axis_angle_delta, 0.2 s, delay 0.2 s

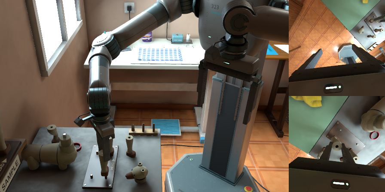R 699 -168 128, 0 -1 -100, -36 -93 1, 39. L 597 232 457, 0 0 -100, 0 -100 0, 128. Base. Camera 1258 498 920, -66 -54 -52, -64 77 0

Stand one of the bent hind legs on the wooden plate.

right position: -0.1 0.1 -0.7; rotation: 0.14 0.14 0.98 0.7; gripper: 2.9
left position: 0.0 0.0 0.0; rotation: 0.62 -0.78 -0.09 0.1
base: 0.0 0.0 0.0
